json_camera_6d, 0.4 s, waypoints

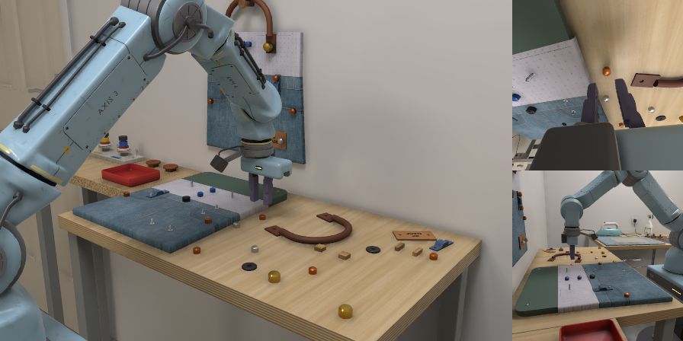R 1 53 1085, 0 96 28, 76 18 -62, 24. Camera 393, -1 -96 -27
{"arm": {"position": [0.001, 0.053, 1.085], "rotation": [0.647, -0.212, 0.732, 0.762, 0.177, -0.623], "gripper": 0.024}}

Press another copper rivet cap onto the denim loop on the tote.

{"arm": {"position": [0.006, 0.087, 1.092], "rotation": [0.647, -0.214, 0.731, 0.762, 0.175, -0.623], "gripper": 0.024}}
